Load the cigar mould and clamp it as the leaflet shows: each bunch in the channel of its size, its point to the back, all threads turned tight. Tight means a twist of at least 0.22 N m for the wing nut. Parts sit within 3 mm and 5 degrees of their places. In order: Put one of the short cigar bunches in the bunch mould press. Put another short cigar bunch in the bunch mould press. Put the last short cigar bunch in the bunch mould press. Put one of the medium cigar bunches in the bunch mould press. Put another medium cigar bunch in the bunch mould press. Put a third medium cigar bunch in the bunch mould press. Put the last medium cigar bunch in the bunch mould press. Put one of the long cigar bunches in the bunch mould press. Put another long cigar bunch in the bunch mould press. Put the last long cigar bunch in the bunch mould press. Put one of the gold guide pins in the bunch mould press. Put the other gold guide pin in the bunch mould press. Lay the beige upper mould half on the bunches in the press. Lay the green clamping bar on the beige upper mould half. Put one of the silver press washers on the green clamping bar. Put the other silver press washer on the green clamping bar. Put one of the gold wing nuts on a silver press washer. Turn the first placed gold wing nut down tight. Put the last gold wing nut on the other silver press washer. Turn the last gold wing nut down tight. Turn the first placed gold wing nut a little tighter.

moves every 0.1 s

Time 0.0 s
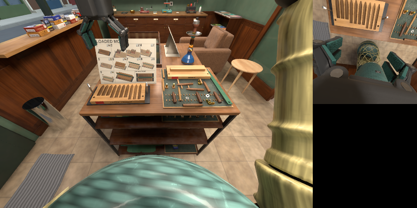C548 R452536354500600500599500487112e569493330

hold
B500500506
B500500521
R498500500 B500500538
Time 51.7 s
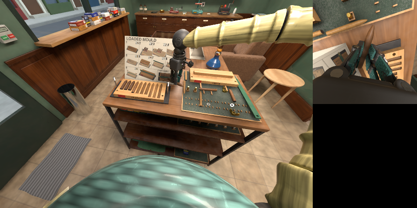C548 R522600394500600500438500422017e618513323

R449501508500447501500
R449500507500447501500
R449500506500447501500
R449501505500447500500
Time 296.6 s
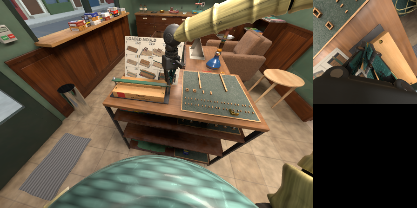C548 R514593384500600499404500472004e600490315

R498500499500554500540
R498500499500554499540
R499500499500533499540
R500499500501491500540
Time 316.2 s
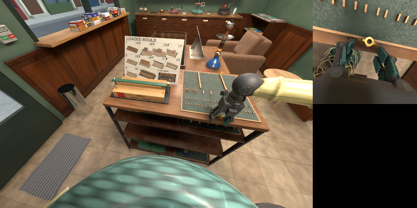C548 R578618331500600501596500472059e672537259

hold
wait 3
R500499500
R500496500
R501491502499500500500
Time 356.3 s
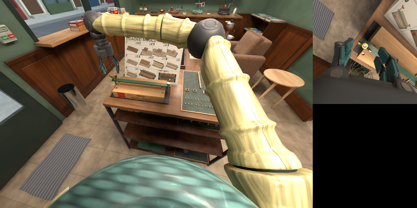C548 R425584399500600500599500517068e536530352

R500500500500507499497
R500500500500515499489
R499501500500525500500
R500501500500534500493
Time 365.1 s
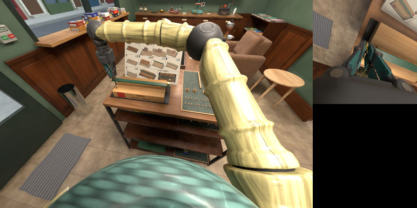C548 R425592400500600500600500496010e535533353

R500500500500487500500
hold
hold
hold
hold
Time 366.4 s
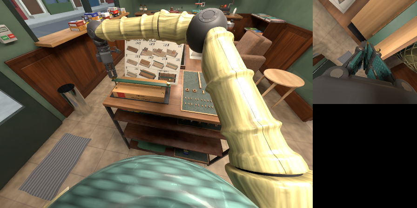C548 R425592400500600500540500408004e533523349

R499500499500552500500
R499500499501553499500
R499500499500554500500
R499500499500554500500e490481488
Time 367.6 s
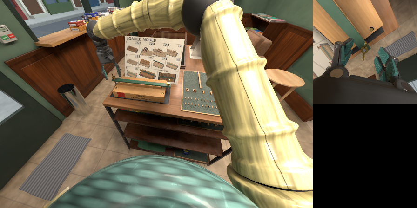C548 R425592400500600500414500449068e525509340

R500500500500445500500e511517512
R499499499500445500500
R500500500500446500500
R501501501500446500500
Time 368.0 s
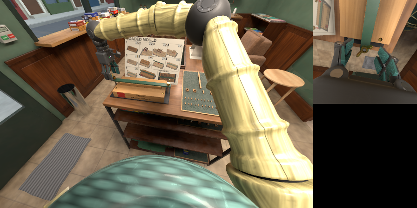C548 R425592400500600500481500402068e530516345

R501500500500447500500
R499500500500447500500
R499500500499448500500e503515507
R500500500499449500500
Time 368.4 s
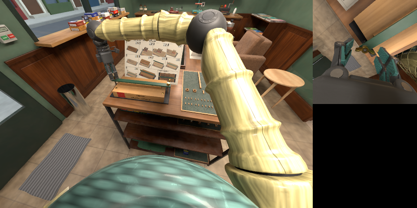C548 R425592400500600500558500418068e533524350

R501500500500448500460
R500500500500448500460
R500500500500449499460
R500501500500449500460
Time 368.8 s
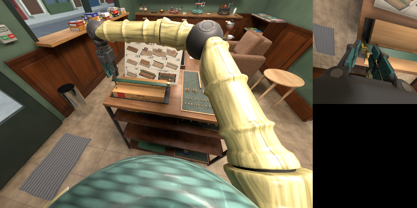C548 R425592400500600500597500474033e535531352

R500502499500461500490
R500501501500501500489
R499499499500536500500
R499499499500550500500e496483494
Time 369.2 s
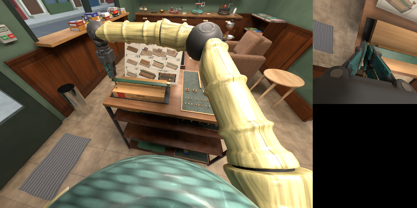C548 R425592400500600500598500480005e535532353

R500500500500552500500
R500500500500553500500
R500500499501552500500
R500500499501552500500
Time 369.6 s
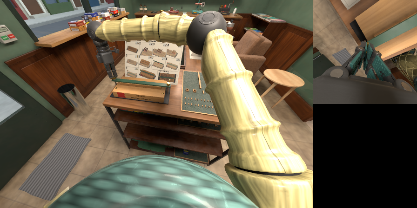C548 R425593400500600500554500416004e534525350

R500500499500552499500
R499500499500552499500e491482490
R499500499500552500500
R499500499500552499500
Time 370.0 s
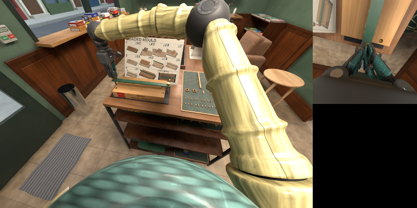C548 R425593400500600500478500403004e531518347

R499500499500553499500e489481487
R499500499500554500500
R499500498500555499540
R499500498500554499540e485480485
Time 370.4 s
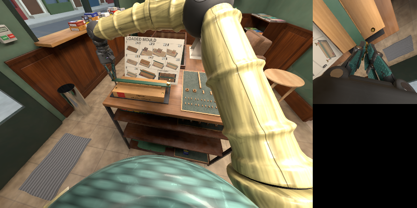C548 R425593400500600499413500450010e526510341

R499500499501553499540
R500498500501522500536
R501499500500477500500
R502500502499452500500
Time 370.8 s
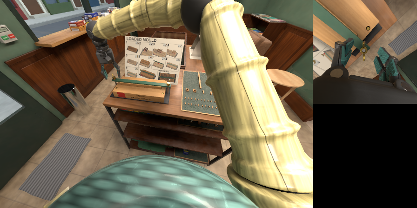C548 R425593400501600500406501465068e524507339

R501501501500446500500
R500500500500445500500e511517512
R500500500500445500500
R500500500500446500500
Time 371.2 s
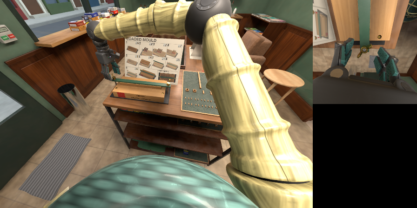C548 R425593400501600500463501407068e530515345

R500500500499446500500
R500500500499447500500
R500500500500448500500e505514507
R500500500500449500500
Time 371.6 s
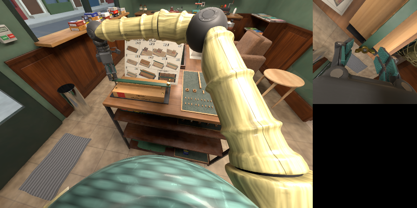C548 R425592400500600500542500409068e533523349

R500500500500448500500
R500501500500448500460
R500501500500449500460
R500499500500448500460
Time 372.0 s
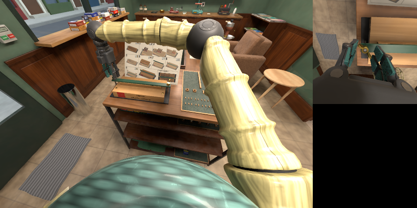C548 R425593400500600500591500458047e535530352

R500500500500448499460
R500501500500457500471
R500500499500477500500
hold
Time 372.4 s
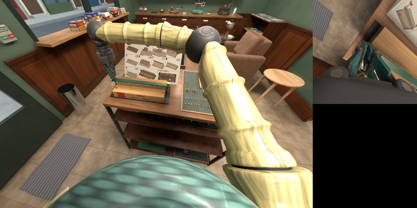C548 R425592400500600500599500517004e536535354

hold
R500500499500522500500
R500500499500544500500e498486495
R500500499500552500500
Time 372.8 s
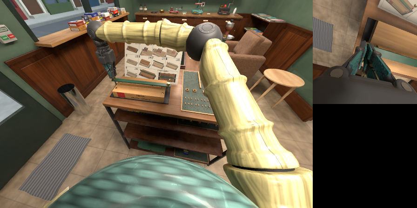C548 R425593400500600500597500475004e535532353

R500500499500553500500
R500500499500553499500
R499500499500552499500
R499500499501552500500e494482492
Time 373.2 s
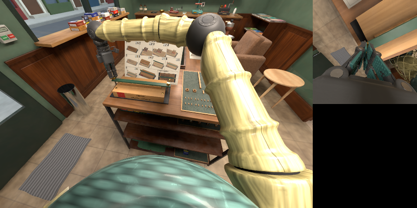C548 R425593400500600499549499413004e534526351

R499500499501552500500
R499500499500552499500
R499500499500552499500
R499500499500552499500e490480489
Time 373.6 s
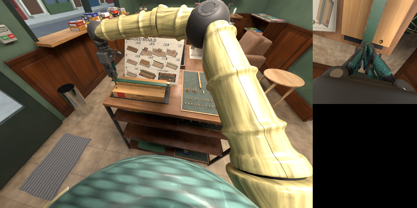C548 R425593400500600500472500404004e531519347

R499500499500553499500
R499500499500554499500
R499500499500555499500
R498500499500554499540e485481485
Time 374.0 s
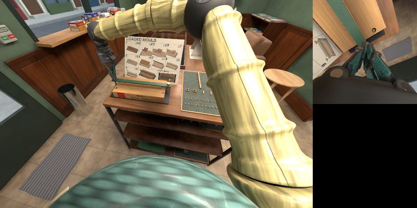C548 R425593400500600500410500456004e527511342

R498500499500554499540
R498500499500530499540
R500500500500486499540
R502500500500455500525
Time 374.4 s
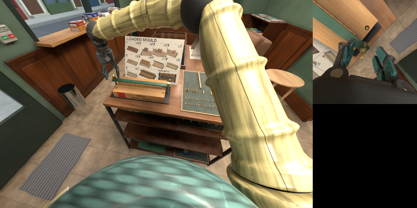C548 R425593400501600500405501469061e524508339

R502500501500446500500
R500499501500446500500e511517512
R499500500499445500500
R500500500499446500500
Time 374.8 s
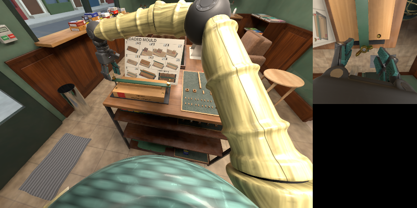C548 R425593400501600500460500409068e530516345

R501501501500448500500
R501500500500449500500
R500500499500448500500e505514507
R500500500500448500500
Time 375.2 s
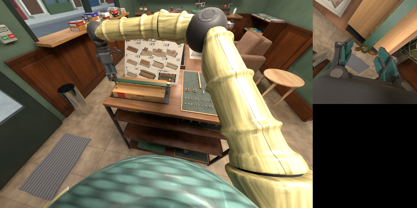C548 R425593400500600500537500407068e533523349

R500500500500448500500
R500500500500449500460
R500501500500449500460
R500500500500449500460
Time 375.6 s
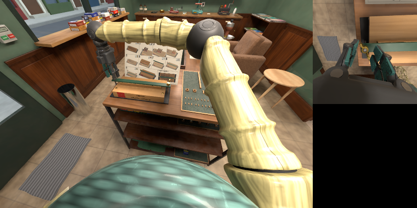C548 R425593400500600500592500461033e535530352

R500500500500448499460
R500501501500455499475
R500501500499492500500
R500500500500532500500e498490496
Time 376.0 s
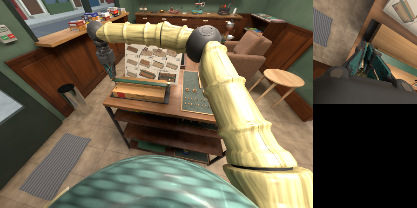C548 R425593400500600500600500494004e536534354

R500500499500549500500
R500500499500553500500
R500500499500553500500
R500500499500553500500e495483493
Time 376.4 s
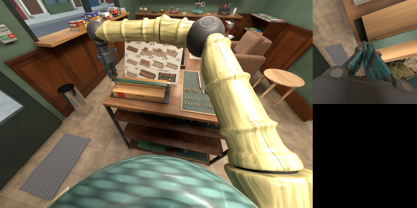C548 R425593400500600500566500424004e535528351

R500500499500552500500
R499500499500552500500
R499500499500552500500
R499500499500552500500e493482491
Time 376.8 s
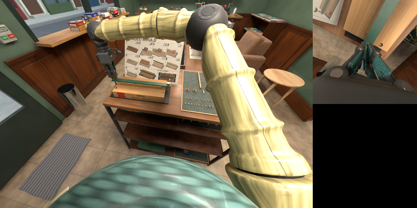C548 R425593400500600500502500400004e532521348

R499500499500552500500
R499500499500554500500
R499500499500554500500
R499500499501554500500e488480486
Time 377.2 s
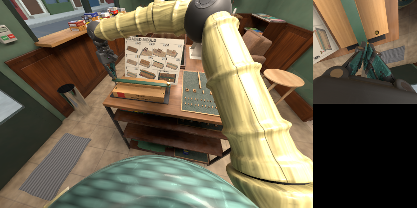C548 R425593400500600500421500438004e529514344

R499500499501554499500
R499501498501554499500
R499500498500542500500
R499500498500520500500
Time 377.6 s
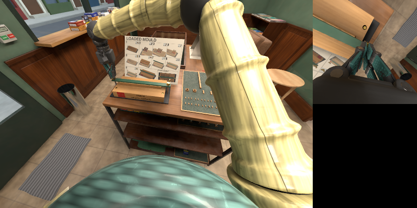C548 R425593400500600500400500502004e524506339

hold
hold
R499500498500517500500e505506505
R499500499501534500500e507508507
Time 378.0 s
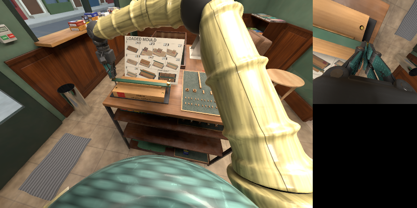C548 R425593400501600500402501522004e524507339

R499500499501540500500e503504504
R499500499501538500500e502502502
R499500498501523500500
R499500499501508500500
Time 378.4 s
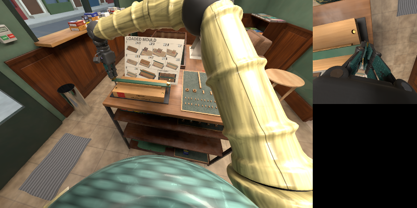C548 R425593400500600500420500560004e525509340

hold
hold
R499500499500517499500e499499499
R499500499500534499500e499501500
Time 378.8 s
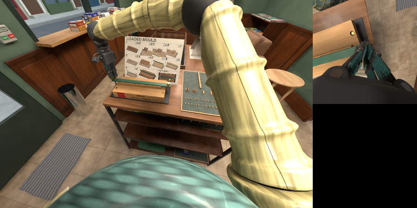C548 R425593400500600499434501575004e525509340

R499500498501540500500e500500500
R499500499501538500500e501502501
R499500499500524499500
hold
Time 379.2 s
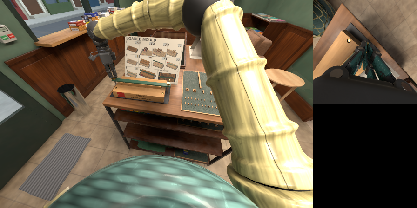C548 R425593400500600500472500596004e526509340

hold
hold
R500500500500500500500
hold
hold
hold
R500500500500500500500
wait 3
R500500500500500500540
R500500500500500500540
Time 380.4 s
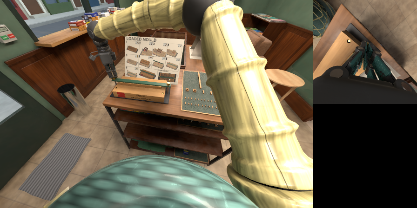C548 R425593400500600500473500596006e526509340

R500500500500500500540
R500500500500500500540
R500499500500500500521
hold
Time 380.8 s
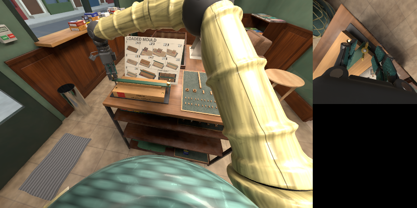C548 R425593400500600500473500596062e526509340

hold
hold
R500500499500495500500e503505504
R500501499500476499500e511519513
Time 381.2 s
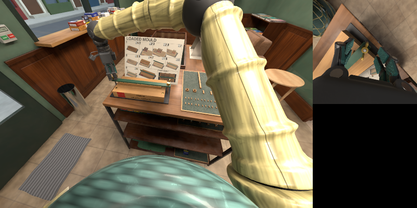C548 R425593400500600500470500595068e527510341

R500501499500459500500
R500501500500451500500
R499500499500449500500
R499500499500449500500
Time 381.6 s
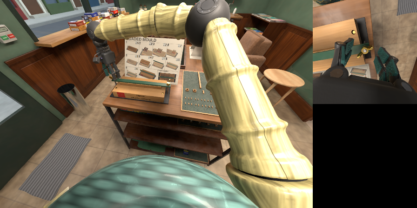C548 R425593400501600500421500561068e531519347

R500500501500449500500
R501500500500449500500
R500500499500449500500
R500500500499449500500
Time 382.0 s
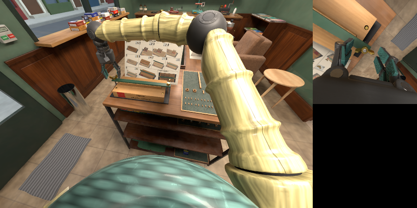C548 R425593400500600500401500488068e534525350

R500500501499449500500
R500501500500449500500
R500500499500449500500
R500500500500449500500
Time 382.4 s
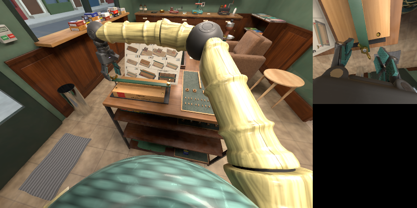C548 R425593400500600500439500421068e535532353

R500500501500450500500
R500500500500449500500
R500500499500452500500
R500500499500471500500
